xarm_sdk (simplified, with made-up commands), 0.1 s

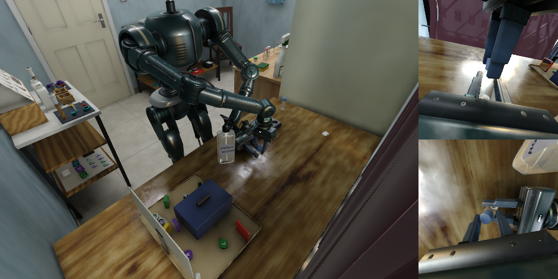R 530 -7 78, -1 1 -100, -100 0 1, 34. L 530 -10 43, 96 -23 -13, -23 -97 1, 26. Base. Camera 854 -678 744, -53 55 -65, 75 66 -5
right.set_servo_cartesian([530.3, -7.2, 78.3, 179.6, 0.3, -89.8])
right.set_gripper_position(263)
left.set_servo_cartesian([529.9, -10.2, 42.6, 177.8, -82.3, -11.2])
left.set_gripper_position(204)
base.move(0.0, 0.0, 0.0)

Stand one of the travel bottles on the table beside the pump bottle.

right.set_servo_cartesian([530.6, -6.8, 78.4, 179.6, 0.3, -89.8])
right.set_gripper_position(317)
left.set_servo_cartesian([529.4, -11.0, 42.6, 177.9, -82.2, -11.3])
left.set_gripper_position(282)
